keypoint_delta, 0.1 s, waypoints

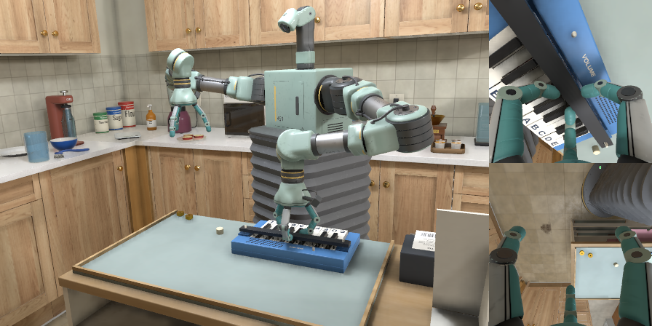R -222 228 1512, 0 100 0, 55 0 -83, 142, tips 0 -82 147, 71 41 147, -71 41 147. L 108 451 1034, -2 100 -6, -44 -7 -90, 35, tips 0 26 133, 21 -13 132, -22 -13 132. Base. Camera 505, -1 23 97, 100 4 0

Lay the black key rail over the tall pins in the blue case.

R500500500501500500501500500 L500501500497500493505501507t500505500i504498500m497498500 B500500500
